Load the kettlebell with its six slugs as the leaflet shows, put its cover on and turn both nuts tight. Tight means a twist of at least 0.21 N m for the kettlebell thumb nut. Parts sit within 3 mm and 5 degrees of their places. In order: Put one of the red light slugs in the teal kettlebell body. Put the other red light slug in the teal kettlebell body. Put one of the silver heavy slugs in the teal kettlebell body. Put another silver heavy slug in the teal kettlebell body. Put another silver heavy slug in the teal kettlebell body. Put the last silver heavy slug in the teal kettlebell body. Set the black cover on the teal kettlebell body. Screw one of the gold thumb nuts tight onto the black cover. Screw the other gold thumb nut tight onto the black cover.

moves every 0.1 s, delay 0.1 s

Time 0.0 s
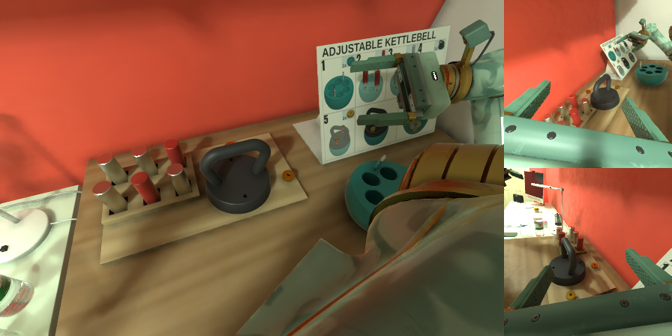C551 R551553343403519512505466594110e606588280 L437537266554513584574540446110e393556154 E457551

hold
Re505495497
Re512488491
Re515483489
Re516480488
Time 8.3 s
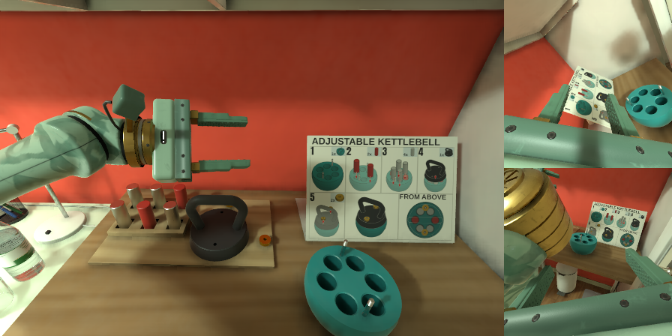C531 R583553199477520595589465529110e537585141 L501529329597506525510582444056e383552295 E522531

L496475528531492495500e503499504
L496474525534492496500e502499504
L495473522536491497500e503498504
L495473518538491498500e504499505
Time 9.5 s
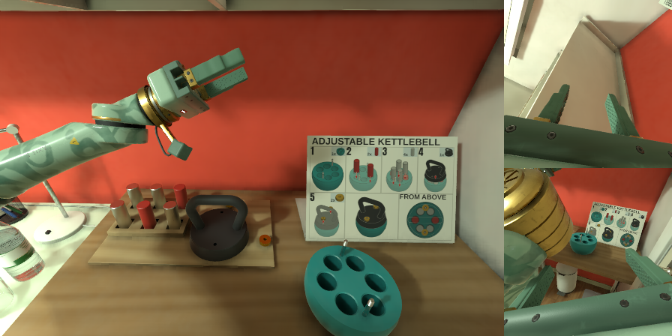C531 R583553199477520595589465529110e537585141 L501507341593465507500521598056e389549302 E522531

L510523492546498515500
L510531494545499517500
L508538499544500519500
L505544504542502521500
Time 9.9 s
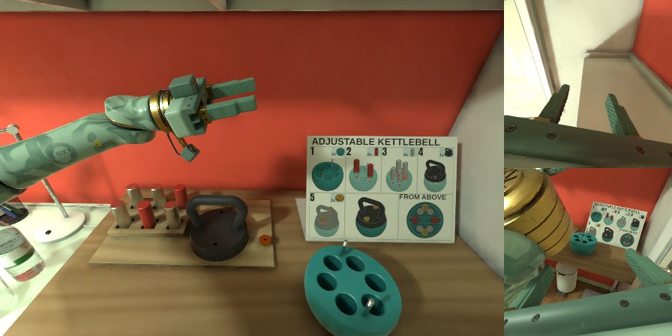C531 R583553199477520595589465529110e537585141 L505520339599486493501462592056e392546305 E522531

L500548509540503523500
L495550515538503525500
L489551520536503527500
L483551524533504528500
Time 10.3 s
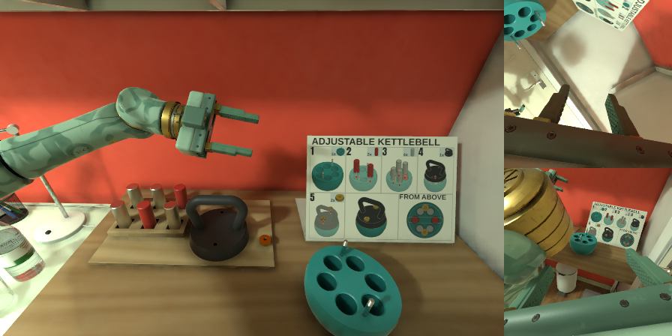C531 R583553199477520595589465529110e537585141 L503541346596527492527422556056e394543307 E522531

L477548528530504528500
L471543532527504528500
L467538534525503529500
L463533534522503529500
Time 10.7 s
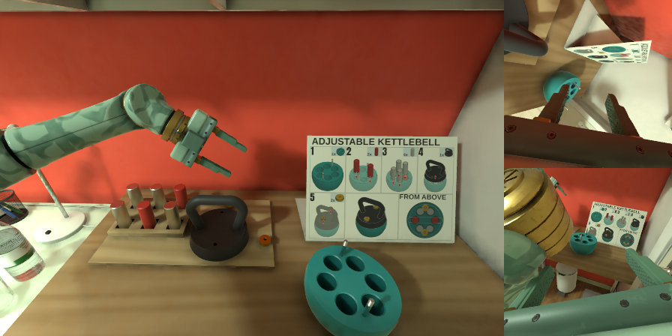C531 R583553199477520595589465529110e537585141 L491561359576565506563424520056e396540309 E522531

L460526533519502528500
L458520532517501527500
L458515529515500526500
L459510527512500524500
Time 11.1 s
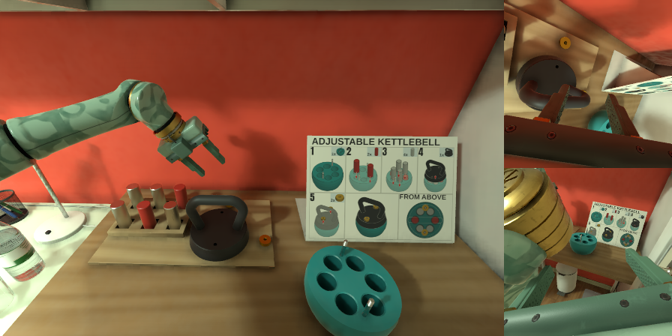C531 R583553199477520595589465529110e537585141 L473570373546586524588453501056e397536309 E522531

L461505524510500522500
L463502521509499520500e503496502
L467499518507498518500e502499501
L471497514506498515500
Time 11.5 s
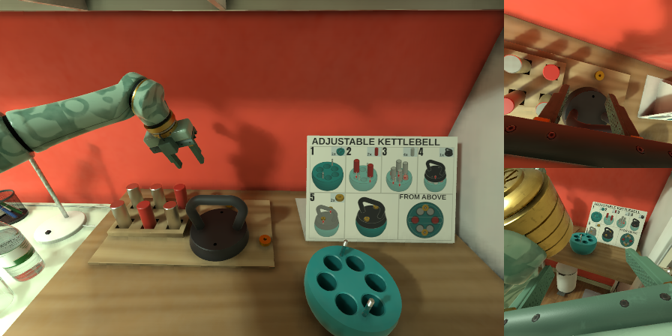C531 R583553199477520595589465529110e538585141 L457572382519591536598481498056e398534310 E522531

L475496512505498513500
L480496509504499511500
L485497507503499508500
L489497505502499505500
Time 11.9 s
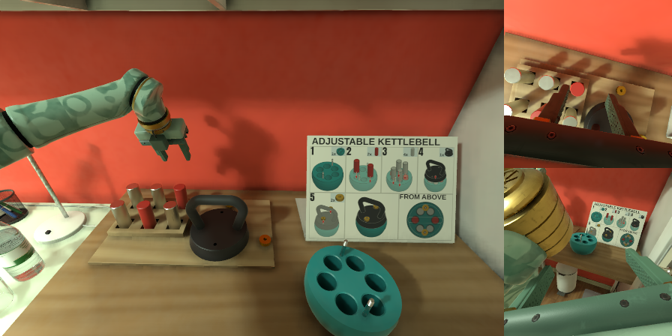C531 R583553199477520595589465529110e537585141 L447570387503591542600497499056e399532310 E522531

L494498502501499503500
hold
hold
hold
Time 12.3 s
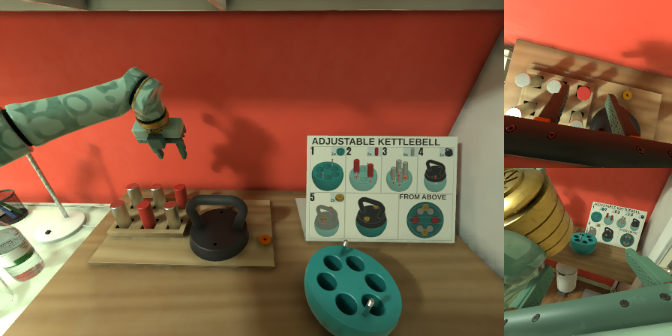C531 R583553199477520595589465529110e537585141 L446570387500591542600500500056e399531310 E522531

hold
L500508500500500500497
L500517500
L500527500
L500534499
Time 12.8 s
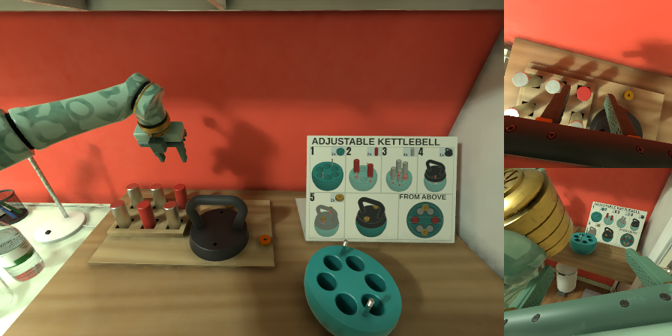C531 R583553199477520595589465529110e537585141 L446575388500591542600500500053e398534310 E522531

L500539499
L500539500
L500533500
L499525499
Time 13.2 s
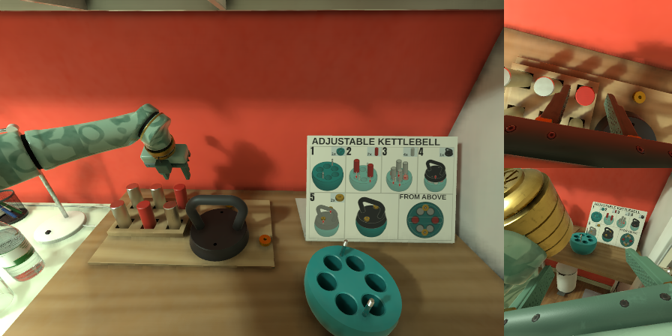C531 R583553199477520595589465529110e538585141 L446592388500591542600500500053e398540310 E522531

L499518499
L500514499
L500507500
L500502500
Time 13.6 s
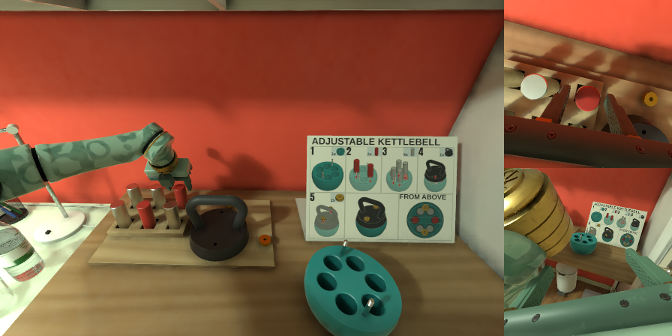C531 R583553199477520595589465529110e538585141 L446600387500591542600500500053e398543310 E522531

hold
L500499499500500500476
hold
hold
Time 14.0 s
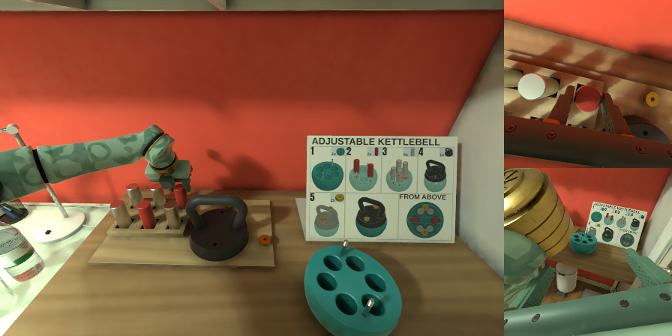C531 R583553199477520595589465529110e538585141 L446600387500591542600500500035e398543310 E522531

hold
L500498500
L500489500500500500492
L500478500
L501464499
